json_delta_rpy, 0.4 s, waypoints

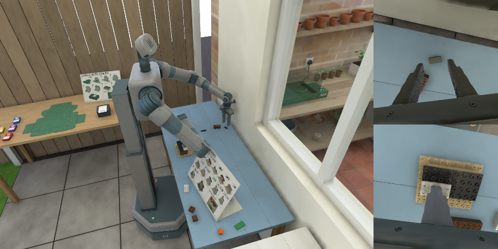R 243 56 74, 0 0 -100, -18 98 0, 0. L 629 315 58, 0 0 -100, 50 -86 0, 50. Base. Camera 238 -1368 1358, 2 80 -60, 99 -7 -7

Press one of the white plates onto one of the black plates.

{"right": {"position": {"x": -1.8, "y": -50.5, "z": 23.3}, "rotation": {"roll": 0.3, "pitch": 0.0, "yaw": 9.0}, "grip": 0.31}, "left": {"position": {"x": 0.8, "y": 0.7, "z": -0.4}}}
